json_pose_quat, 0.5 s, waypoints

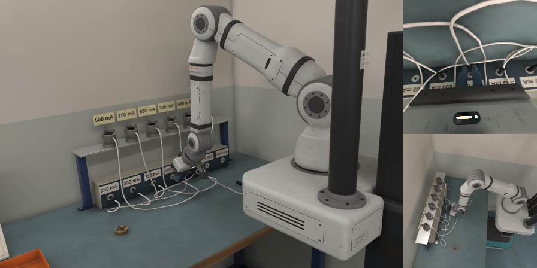R 613 74 43, 64 0 -77, 0 100 0, 10. Camera -422 754 545, 77 -59 -26, -62 -78 -6
{"arm": {"position": [0.613, 0.074, 0.043], "rotation": [0.337, -0.002, 0.941, 0.000], "gripper": 0.010}}

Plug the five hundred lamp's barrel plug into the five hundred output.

{"arm": {"position": [0.638, 0.074, 0.045], "gripper": 0.000}}
